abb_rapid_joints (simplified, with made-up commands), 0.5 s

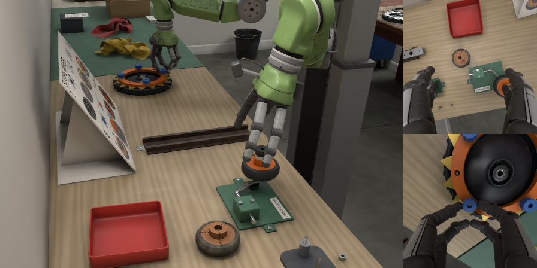R joints 23 -16 26 89 137 124 157, 380 -326 874, 0 0 -100, 73 -69 -1, 25, tips 18 -20 147, 18 21 147, -18 8 143, -18 -8 143. L joints 54 12 11 101 138 147 149, 399 527 1030, 32 -1 -95, -26 -96 -8, 126, tips 18 74 147, 18 -74 147, -18 -74 147, -18 74 147. Torso joints 848. Base. Camera 706 1192 1438, -26 -84 -48, -96 29 1
T_ROB_R: MoveAbsJ [23.5,-15.8,26.2,88.8,137.2,123.6,157.0], v10, fine, tool0;
T_ROB_R: g_MoveTo 24.5;
T_ROB_R: Set_thumb [18.1,-19.9,147.0];
T_ROB_R: Set_index [18.4,20.6,146.9];
T_ROB_R: Set_middle [-18.4,7.6,142.6];
T_ROB_R: Set_ring [-18.4,-8.4,142.6];
T_ROB_L: MoveAbsJ [54.5,11.8,11.3,100.9,137.6,146.7,148.7], v10, fine, tool0;
T_ROB_L: g_MoveTo 126.1;
T_ROB_L: Set_thumb [18.4,74.0,146.6];
T_ROB_L: Set_index [18.4,-74.1,146.5];
T_ROB_L: Set_middle [-18.4,-74.1,146.5];
T_ROB_L: Set_ring [-18.4,74.1,146.5];
Set_torso [847.5];
Set_base [0.0,0.0,0.0];

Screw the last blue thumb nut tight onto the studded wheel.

T_ROB_R: MoveAbsJ [23.4,-15.8,26.6,88.3,137.1,123.7,152.8], v10, fine, tool0;
T_ROB_R: g_MoveTo 30.9;
T_ROB_R: Set_thumb [18.1,-23.8,147.1];
T_ROB_R: Set_index [18.4,23.1,146.9];
T_ROB_R: Set_middle [-18.4,22.8,146.1];
T_ROB_R: Set_ring [-18.4,-22.8,146.1];
Set_base [-0.1,-0.2,0.0];
